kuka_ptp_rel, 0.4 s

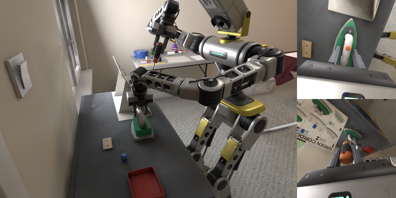R joints 119 51 -72 126 -73 101 -140, 346 -158 371, 39 8 -92, -59 78 -18, 33. L joints 77 4 -76 64 82 -86 137, 505 -50 111, -4 -22 -98, -98 17 0, 38. Torso joints 400. Base. Camera 783 717 574, -35 -83 -43, -91 41 -4

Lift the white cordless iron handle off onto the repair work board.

R: GRIP(0.3)
L: PTP_REL {A1 0.16, A2 -0.02, A3 0.12, A4 0.06, A5 0.08, A6 -0.22, A7 -0.08}
L: GRIP(0.0)
